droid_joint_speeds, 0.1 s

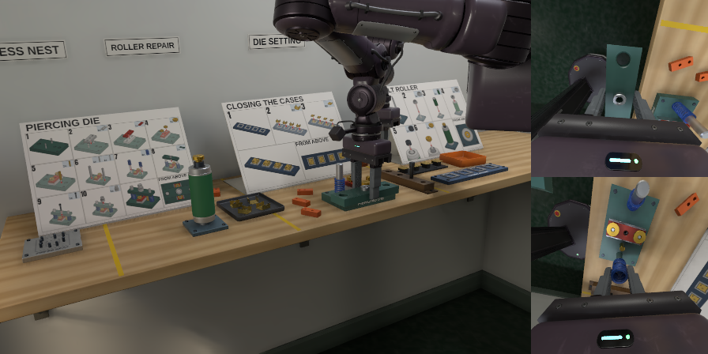R joints 114 33 -118 123 -67 9 97, 383 -114 129, 0 0 -100, 98 -18 0, 27. L joints 104 36 -115 131 -70 -2 64, 326 119 92, 0 0 -100, 88 -47 0, 48. Torso joints 779. Base. Camera -5 998 399, 55 -79 -28, -83 -55 -5

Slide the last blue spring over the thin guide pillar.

[-0.24, -0.10, -0.18, -0.10, 0.19, -0.28, -0.03, 1.00, 0.00, 0.00, 0.00, 0.00, 0.00, 0.00, 0.00, 0.66, 0.000, 0.000, 0.000, 0.00]
